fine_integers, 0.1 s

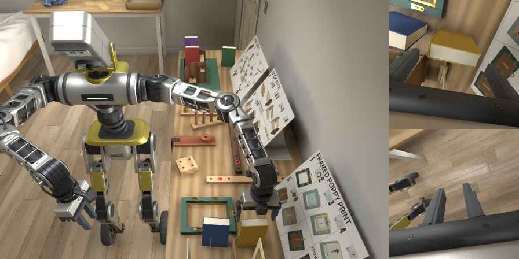R 535 40 266, 5 24 -97, 98 -18 0, 30. L 472 563 176, 0 0 -100, -3 100 0, 110. Base. Camera 1063 347 1068, -76 1 -65, 2 100 0
53469,3993,26574,-22848,-18959,-2887,2989,47153,56266,17572,406,-31396,39,10979,0,0,0

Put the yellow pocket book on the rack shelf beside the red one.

53468,4005,26563,-22846,-18960,-2882,2989,47138,56357,15490,189,-31388,-41,10979,-7,-1,0
